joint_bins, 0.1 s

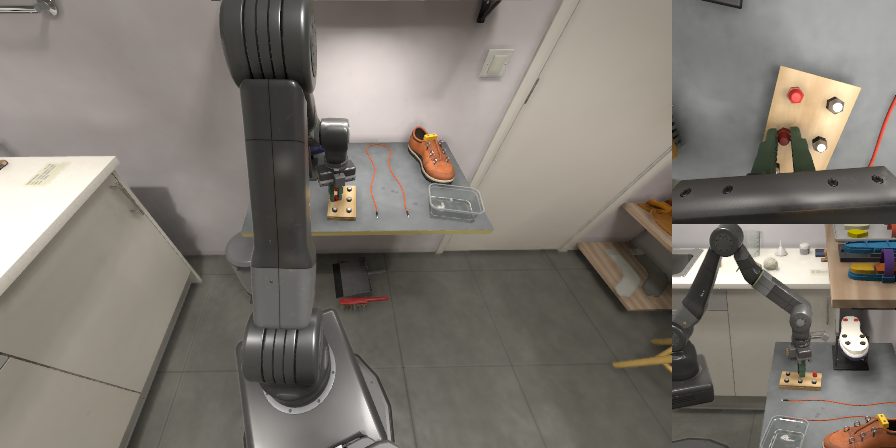R joints 23 39 88 0 53 -19, 485 -254 33, 0 0 -100, -8 -100 0, 15. Torso joints 409. Camera -96 -29 608, 61 -24 -75, -36 -93 0

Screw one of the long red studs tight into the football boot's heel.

128 125 127 128 132 127 0 128
